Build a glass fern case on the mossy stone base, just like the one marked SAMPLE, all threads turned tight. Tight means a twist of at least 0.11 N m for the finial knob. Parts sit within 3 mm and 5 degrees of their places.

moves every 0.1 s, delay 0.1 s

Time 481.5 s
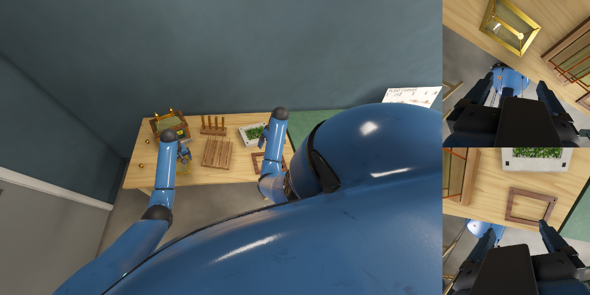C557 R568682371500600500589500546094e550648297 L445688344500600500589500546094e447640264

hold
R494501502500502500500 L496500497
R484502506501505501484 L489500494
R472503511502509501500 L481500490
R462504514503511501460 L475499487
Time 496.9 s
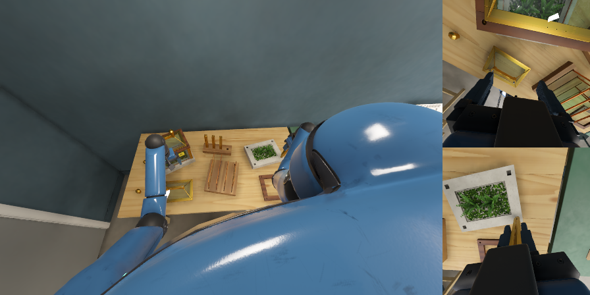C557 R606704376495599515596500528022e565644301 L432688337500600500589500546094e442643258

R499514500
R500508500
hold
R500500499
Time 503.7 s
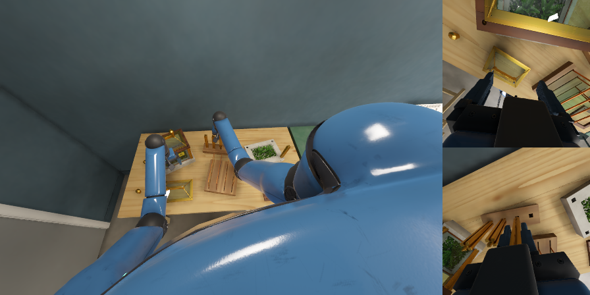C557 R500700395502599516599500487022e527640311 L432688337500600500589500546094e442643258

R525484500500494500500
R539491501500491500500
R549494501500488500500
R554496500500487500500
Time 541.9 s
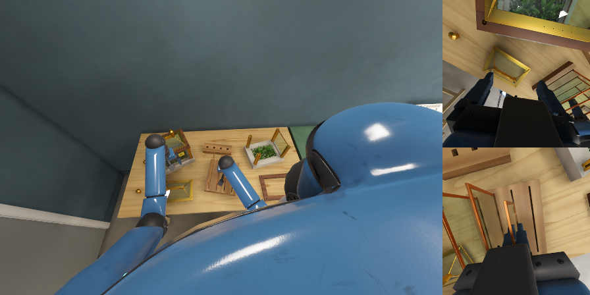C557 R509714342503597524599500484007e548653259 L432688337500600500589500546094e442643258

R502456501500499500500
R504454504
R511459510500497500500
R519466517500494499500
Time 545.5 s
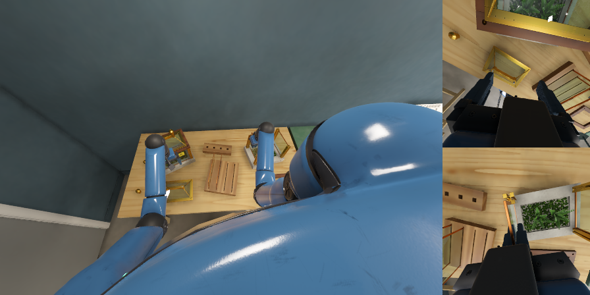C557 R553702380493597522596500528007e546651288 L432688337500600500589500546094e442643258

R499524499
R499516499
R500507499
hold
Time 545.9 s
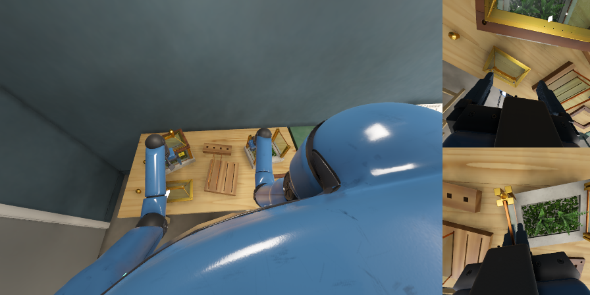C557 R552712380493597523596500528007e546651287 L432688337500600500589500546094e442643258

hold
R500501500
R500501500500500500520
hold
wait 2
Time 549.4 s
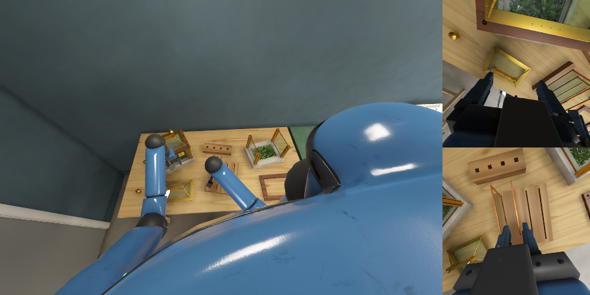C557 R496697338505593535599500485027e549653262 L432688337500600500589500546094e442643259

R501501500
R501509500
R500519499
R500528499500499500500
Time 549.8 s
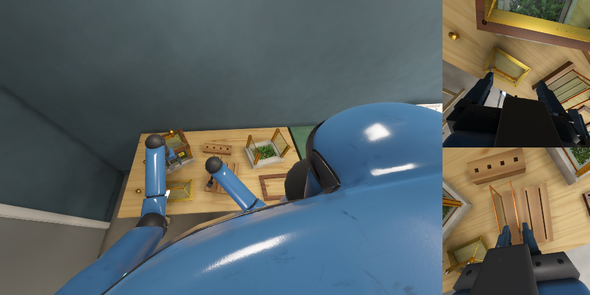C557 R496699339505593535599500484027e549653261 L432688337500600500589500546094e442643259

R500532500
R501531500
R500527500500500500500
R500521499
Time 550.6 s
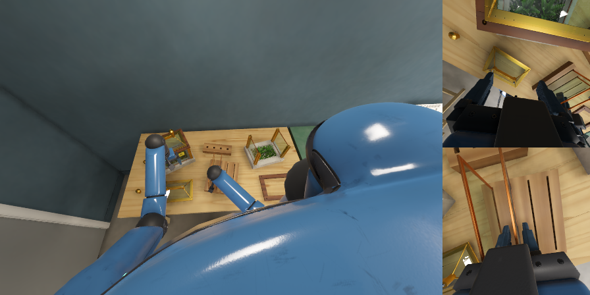C557 R496719338505593535599500485027e549653261 L432688337500600500589500546094e442643259

R500500500500500500473
hold
R500499500
hold
hold
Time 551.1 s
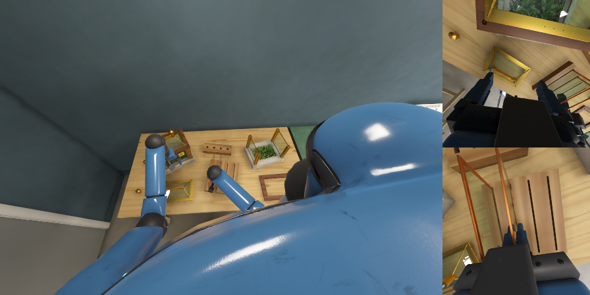C557 R496720338505593535599500485007e549653261 L432688337500600500589500546094e442643259

hold
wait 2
R500487500
R500472500
R500462500
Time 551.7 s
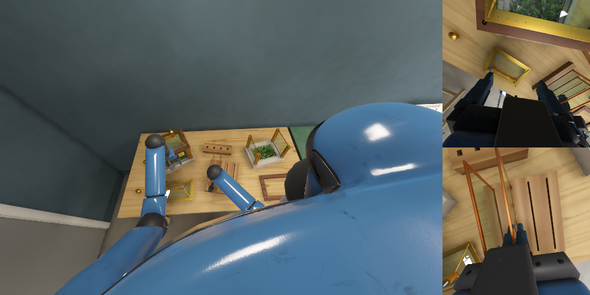C557 R496717338505593535599500485007e549653261 L432688337500600500589500546094e442643258

R500456500
R500451500
R500448500
R500447500500501500500
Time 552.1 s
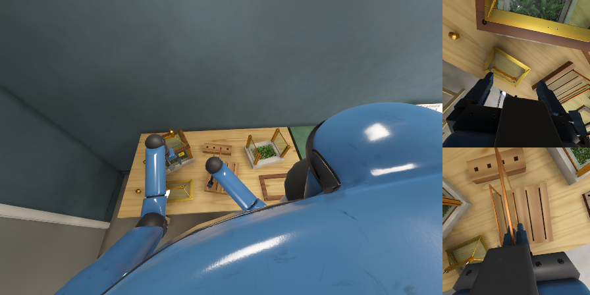C557 R496696338505594535599500485007e549653261 L432688337500600500589500546094e442643259

R502448501500503500500
R509456504500505499500
R517466507500508499500
R529477512501513500500
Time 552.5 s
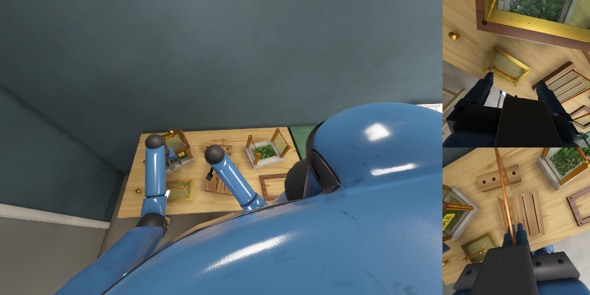C557 R498677339506594535598500481007e545653265 L432688337500600500589500546094e442643259

R540485515501516501500
R544490516503517501500
R545492517504518501500
R547492517503518501500
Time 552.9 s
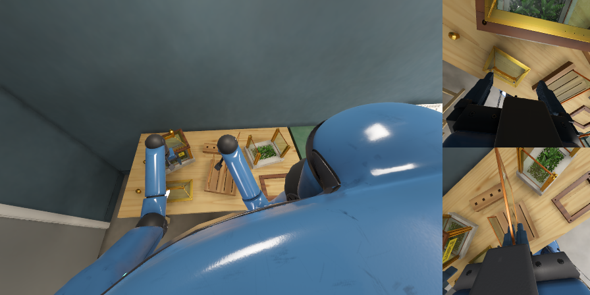C557 R516669346513593534590503457007e544653266 L432688337500600500589500546094e442643258

R548492517502519501500
R547492517502519500500
R547492518502518499500
R546492518503518500500
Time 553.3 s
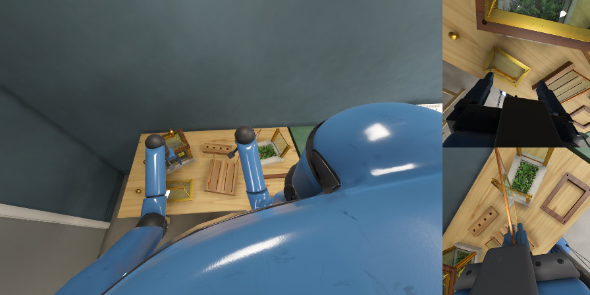C557 R535666353520592532577506436007e543653268 L432688337500600500589500546094e442643259

R545492517504518500500
R546493517503518500500
R548492517502519500500
R548492517502519499500
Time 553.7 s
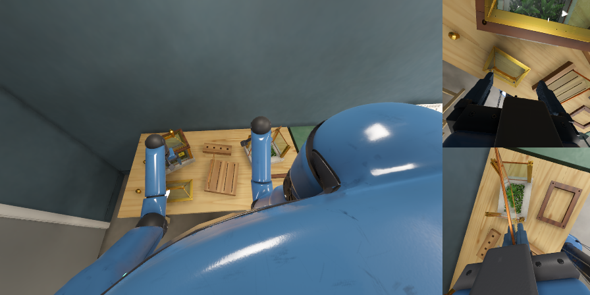C557 R558663361529592528554509416007e542653276 L432688337500600500589500546094e442643259

R545494516501518499500
R537501514501515499500
R528508510500511499500
R516510505497506500500
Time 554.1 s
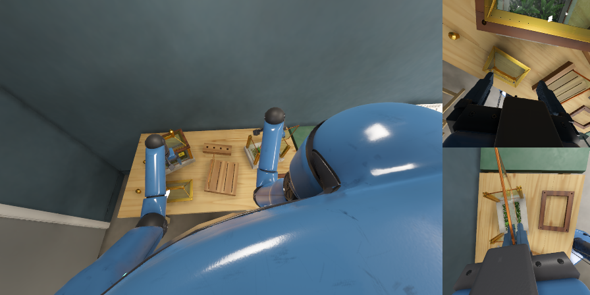C557 R576662367535591521531510406007e545651287 L432688336500600500589500546094e442643258

R506508500494502501500
R500505499
R499502499499500500500
hold
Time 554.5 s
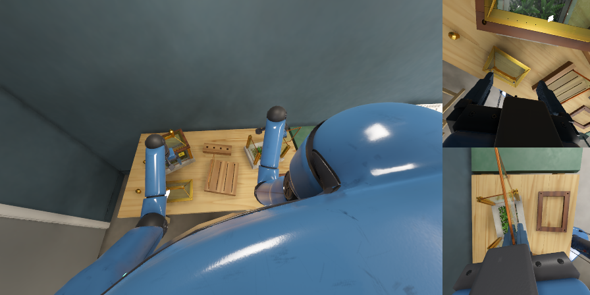C557 R578666368535593515528505404007e547650290 L432688337500600500589500546094e442643258

R500499500
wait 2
R501510498498500500500
R502520498496500500500
R502522498497500500500
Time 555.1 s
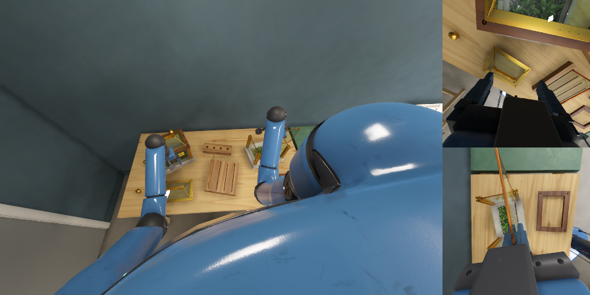C557 R579668368535593513528503404007e547650290 L432688337500600500589500546094e442643258

R501519499498500500500
R500515499
R500513499
R500518499
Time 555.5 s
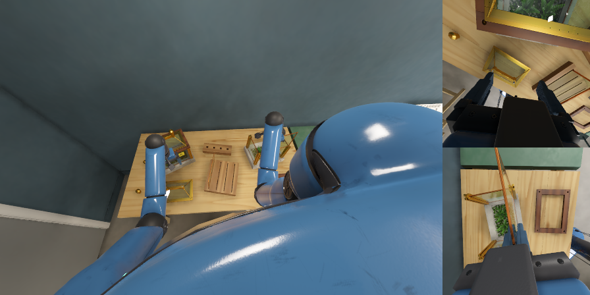C557 R579677367535593510528500404007e546651288 L432688337500600500589500546094e442643258

R500525499
R500531500
R500534500
R500535499
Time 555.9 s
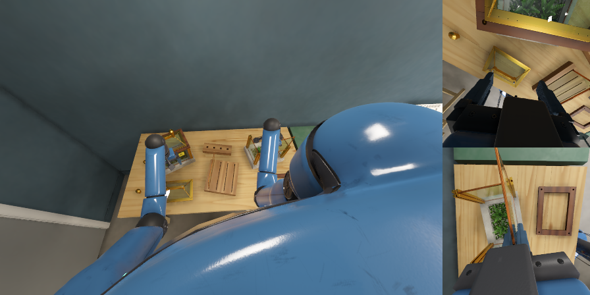C557 R579688367535593510528499404007e546651285 L432688337500600500589500546094e442643259

R500534499
R500532500
R500529500
R500523499
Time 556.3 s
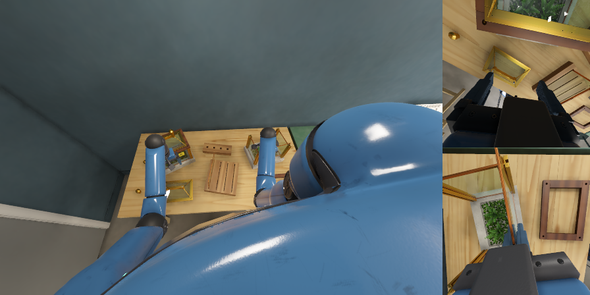C557 R579704367535593510528499404007e546652283 L432688337500600500589500546094e442643258

R500516499
R500508500
hold
hold
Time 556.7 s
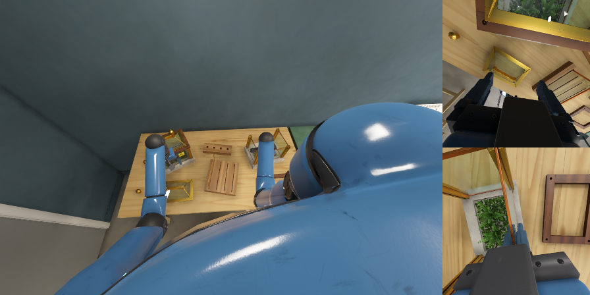C557 R579712367534593510528500404007e546652283 L432688337500600500589500546094e442643258

R501500499500500500520
hold
hold
hold
R500500500
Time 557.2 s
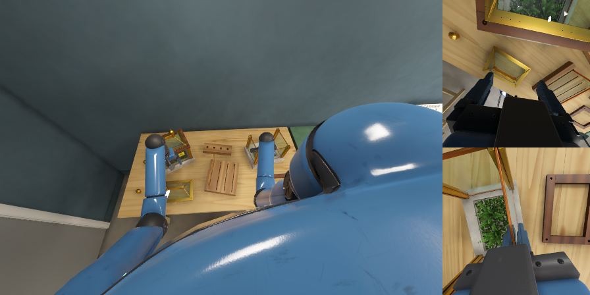C557 R580712367534593510528500404017e546652283 L432688337500600500589500546094e442643259

hold
hold
hold
R500487500
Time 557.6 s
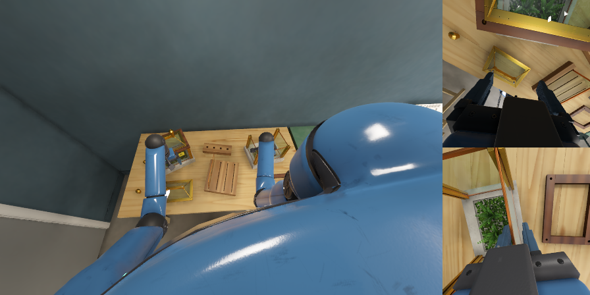C557 R579712367534593510528500404027e545652283 L432688337500600500589500546094e442643259

R500473500
R500462500
R499456499500499500500
R494459498500497501500
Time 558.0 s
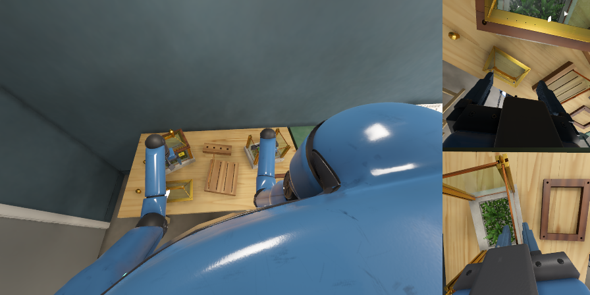C557 R579701367534593510528500404027e546652283 L432688337500600500589500546094e442643258

R486469497499495502500
R475482493498492502500
R466493490498488503500
R458501488498485504500
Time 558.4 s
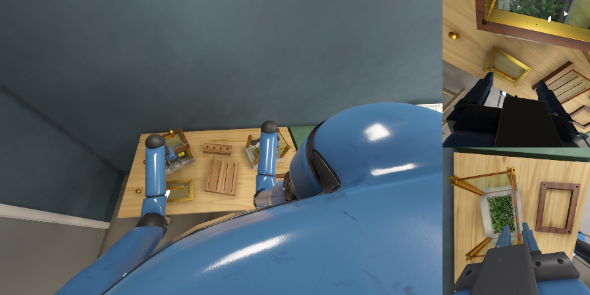C557 R573687366531594512536500407027e545652282 L432688337500600500589500546094e442643259

R452506486497484505500
R449507484497483505500
R449507484497483505500
R450508485496483505500
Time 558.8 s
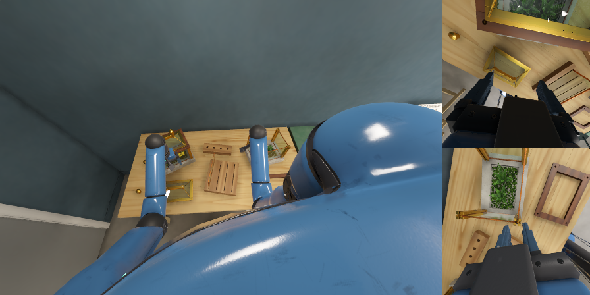C557 R552689360522596515557499418027e543653274 L432688337500600500589500546094e442643259

R450508485496483505500
R449507485496483505500
R449507484495483504500
R450507484495483504500
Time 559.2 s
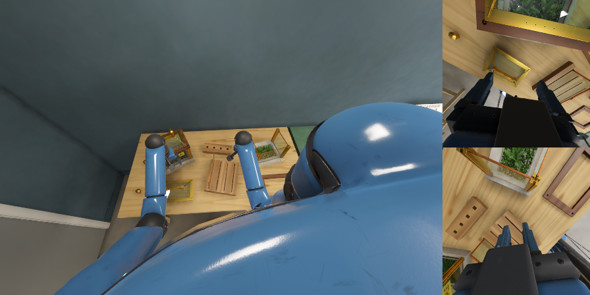C557 R530692353512598514577499436027e542653269 L432688337500600500589500546094e442643259

R449507484495483504500
R449507484495483504500
R450507484495483503500
R451507484495483502500
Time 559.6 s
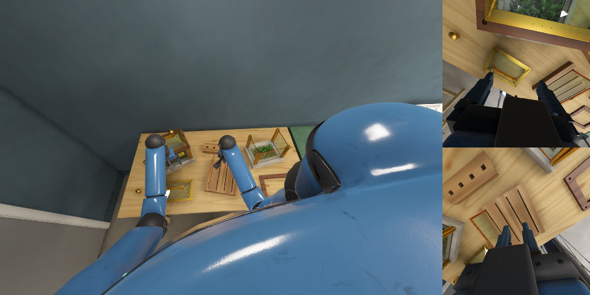C557 R508695346505600508591499458027e541653271 L432688337500600500589500546094e442643259

R452506485495484502500
R461505487495487502500
R472504491496490502500
R484502495
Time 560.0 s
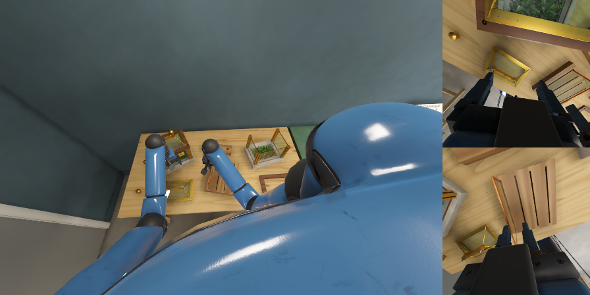C557 R488698339502600502598499480027e536653276 L432688337500600500589500546094e442643259

hold
hold
hold
R500509500
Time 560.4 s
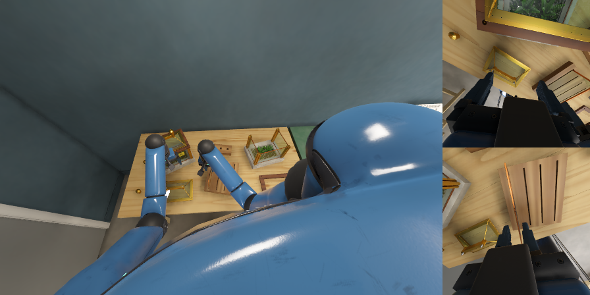C557 R484698338500600500599500484027e535652277 L432688337500600500589500546094e442643259

R500520500
R500528499
R500531499500499501500
R500530500
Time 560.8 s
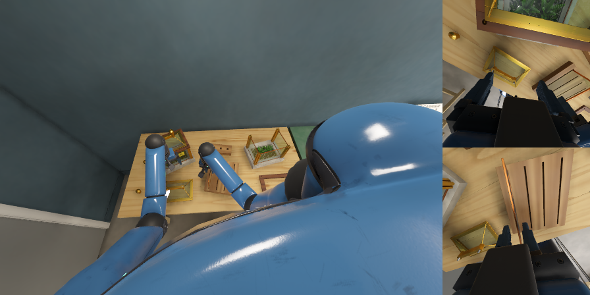C557 R484704338500600500599500484027e535652276 L432688337500600500589500546094e442643259

R500527500
R500521500
R500514500
R500507500
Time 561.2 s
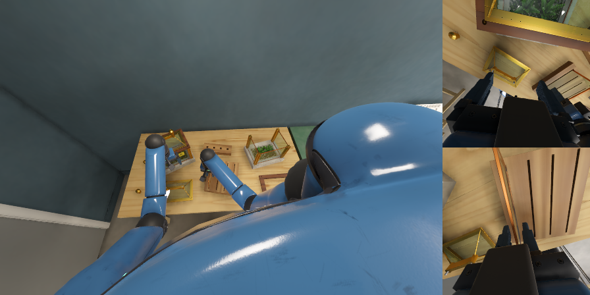C557 R484718337500600500599500485027e535652276 L432688337500600500589500546094e442643259

hold
hold
R500499499500500500473
hold
hold
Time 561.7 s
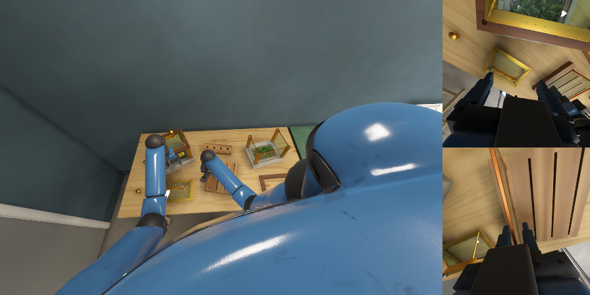C557 R484720337500600500599500485027e535652276 L432688337500600500589500546094e442643259

hold
hold
hold
hold
hold
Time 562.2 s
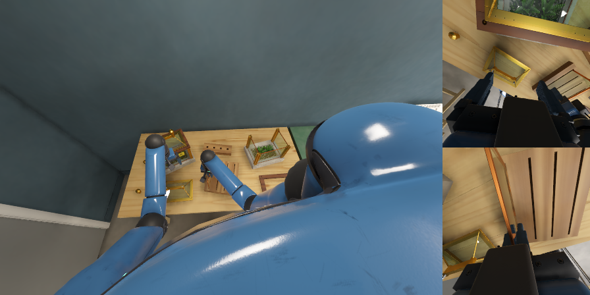C557 R484720337499600500599500485007e536652276 L432688337500600500589500546094e442643259

R500487500
R500474501
R500464501
R501460501500501500500
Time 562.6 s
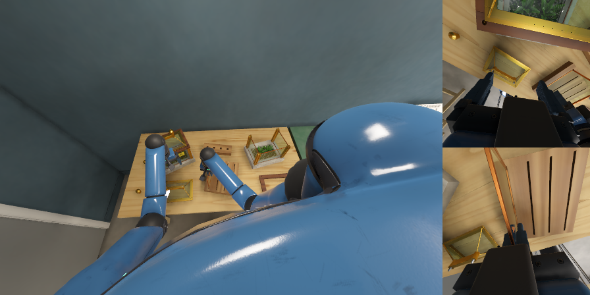C557 R484713337499600500599501485007e536653276 L432688337500600500589500546094e442643258

R505461508500503500500
R510465517500505500500
R515470528500509500500
R519474537500513500500
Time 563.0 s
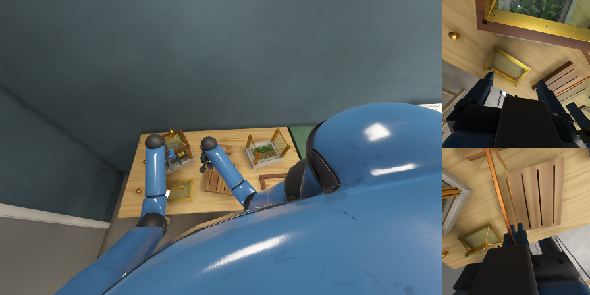C557 R487696343499600500598501479007e535652279 L432688337500600500589500546094e442643259

R523477541501514500500
R524480542501514500500
R524482542501515500500
R526483541502515500500
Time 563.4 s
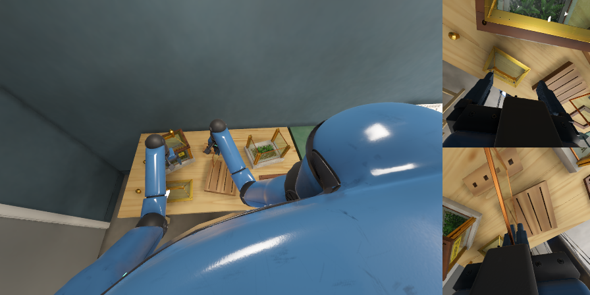C557 R497687361498600500591502459007e532650289 L432688336500600500589500546094e442643258

R528483540503514500500
R531483538504514501500
R534483535503515501500
R537483532502515500500
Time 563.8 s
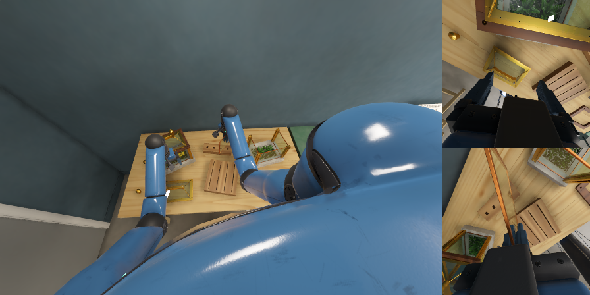C557 R510680378497600504579505439007e533646301 L432688337500600500589500546094e442643258

R540483528503514500500
R541483524505514500500
R542484520504514500500
R544484517503514500500
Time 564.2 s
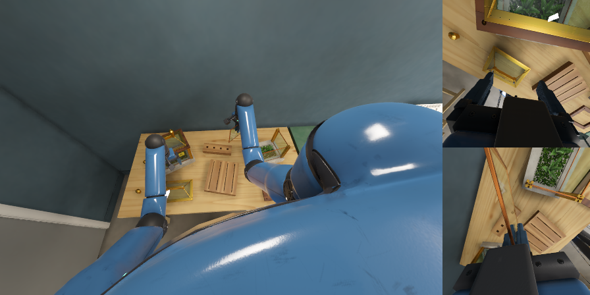C557 R526674389498600509566508425007e537643309 L432688336500600500589500546094e442643258

R545484514503514500500
R545485512504514500500
R547487512503514500500
R548489512501514500500
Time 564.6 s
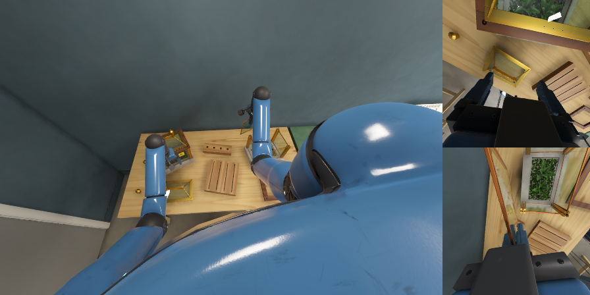C557 R546667396499599514548512413007e544640314 L432688337500600500589500546094e442643258

R543494510499513500500
R535500507497510500500
R521503503494506500500
R508504500493503501500
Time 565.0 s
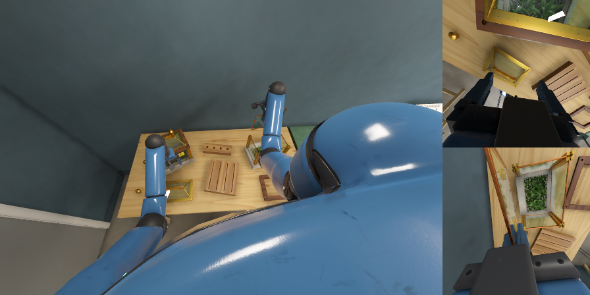C557 R564665401501599512530511405007e551636320 L432688337500600500589500546094e442643258

R501503499
R499500499499500500500
R499499499
hold
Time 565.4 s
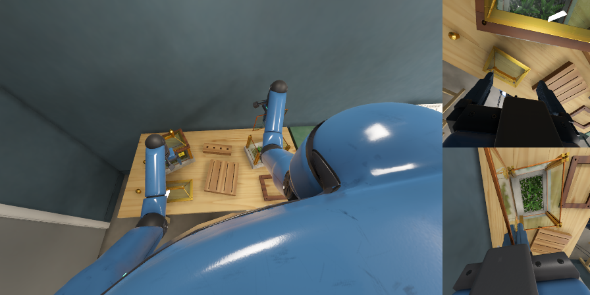C557 R567667401500600505528505404007e553633323 L432688336500600500589500546094e442643258

hold
hold
R500510498498500500500
R499520497496500500500
R499521497497500500500
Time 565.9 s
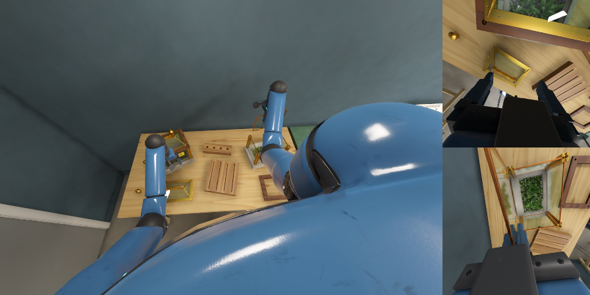C557 R567667401500600505528505404007e553633323 L432688337500600500589500546094e442643258

R500518498498500500500
R500515499
R500513499
R500518499
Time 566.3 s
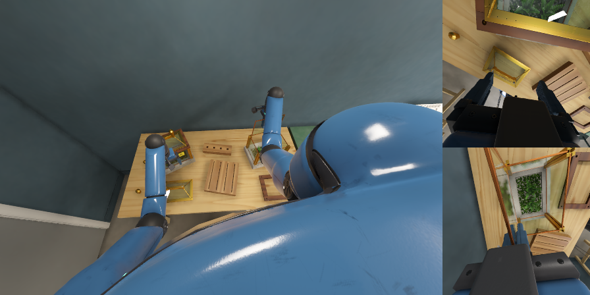C557 R566678400500600500528500404007e553634323 L432688337500600500589500546094e442643258

R500525499
R500530500
R500533500
R500534500
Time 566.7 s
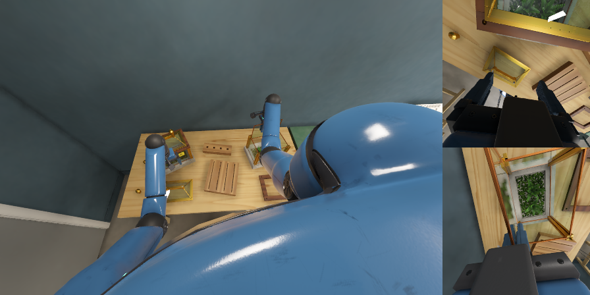C557 R566689400500600500528500404007e553635321 L432688337500600500589500546094e442643258

R500534499
R501532499
R501529500
R500522500
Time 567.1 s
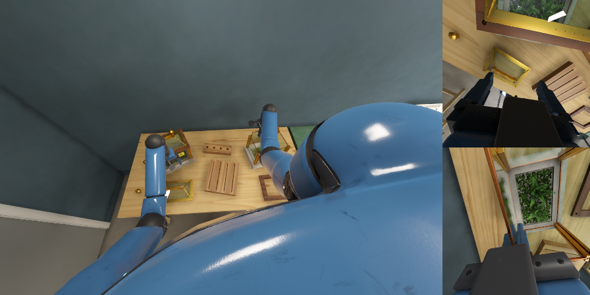C557 R566703400500600500528500404007e553634322 L432688337500600500589500546094e442643258

R500515500
R500507499
hold
hold
